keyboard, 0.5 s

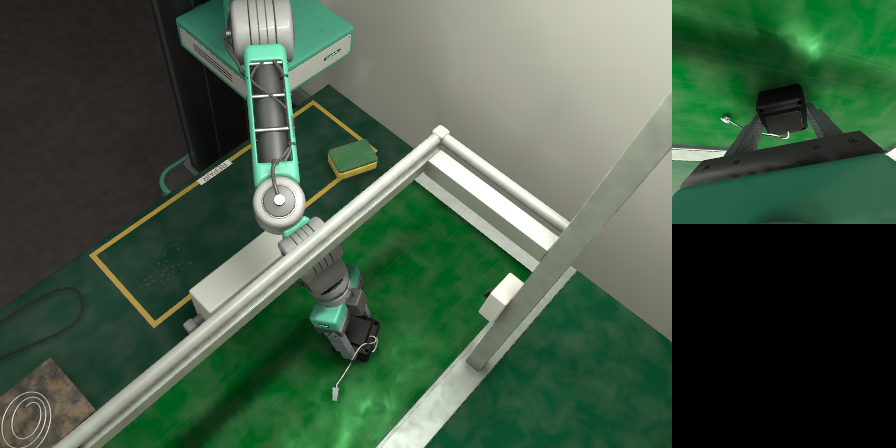R 89 975 379, 33 94 -12, 32 1 95, 72. Camera 1767, 5 85 53, 100 -6 0

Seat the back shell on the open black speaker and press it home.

> f2 w1 x10
